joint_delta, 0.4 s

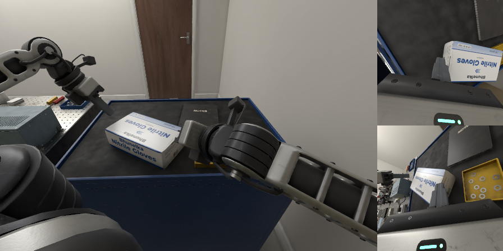R joints 74 -7 -81 100 -141 52 77, 337 285 1055, 27 84 -48, 69 -51 -51, 0. L joints 95 122 -80 105 -75 80 -5, 264 562 1049, 45 -12 -88, 15 -97 21, 0. Torso joints 419. Camera 105 60 1310, 60 56 -57, 68 -73 0

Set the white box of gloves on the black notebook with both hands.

R493497496494491498503500 L499501497502499496500500
